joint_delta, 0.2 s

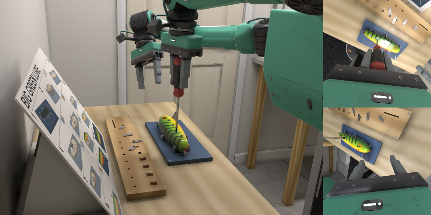R joints 75 64 -64 116 -73 81 -159, 513 -240 112, 0 49 -87, 50 -75 -43, 70. L joints 117 18 -100 105 114 -82 102, 490 -16 175, 0 0 -100, 33 -95 0, 29. Torso joints 570. Base. Camera 747 725 387, -26 -90 -34, -96 27 3

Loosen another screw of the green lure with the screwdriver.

L533493460499527533778490 B500500500
